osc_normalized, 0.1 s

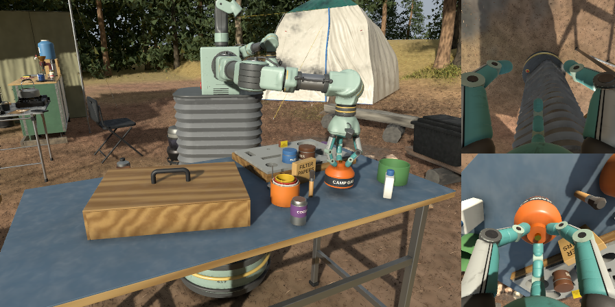R 404 -631 107, 0 0 -100, -78 62 0, 27, tips 0 -22 146, 18 11 146, -19 11 146. L 304 384 241, 0 1 -100, 96 -28 0, 85, tips 0 51 147, 44 -26 146, -44 -25 147. Base. Camera 58 -1594 462, 0 95 -32, 100 0 -2

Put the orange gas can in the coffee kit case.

[0.000, 0.023, 0.136, 0.000, 0.000, 0.000, 0.82, 0.000, 0.000, 0.000, 0.000, 0.000, 0.000, 0.000, 0.000, 0.000, 0.000, 0.000, 0.000, 0.000, 0.000, 0.000, -0.21, 0.000, 0.000, 0.000, 0.000, 0.000, 0.000, 0.000, 0.000, 0.000, 0.000, 0.000, 0.000]
